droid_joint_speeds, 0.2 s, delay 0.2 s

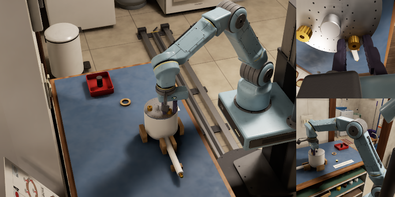R joints -28 27 -1 80 -25 86 97, 537 251 1034, 1 0 -100, -100 8 0, 27. Torso joints 428. Camera 911 1550 2172, -18 -76 -62, -97 26 -3

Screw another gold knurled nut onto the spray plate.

[0.30, 0.01, 0.53, 0.02, -0.25, 0.02, -1.78, 0.63, -0.004]
